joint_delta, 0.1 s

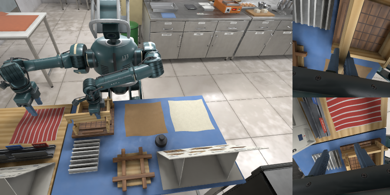R joints 104 71 -75 105 -78 116 -53, 390 -372 253, 0 0 -100, -100 1 0, 60. L joints 114 -4 -103 84 116 -79 -8, 391 -100 162, 0 1 -100, -100 0 0, 12. Torso joints 321. Base. Camera 940 58 862, -68 12 -72, 13 99 4

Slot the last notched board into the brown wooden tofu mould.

L492503495511488516507488 B500500500
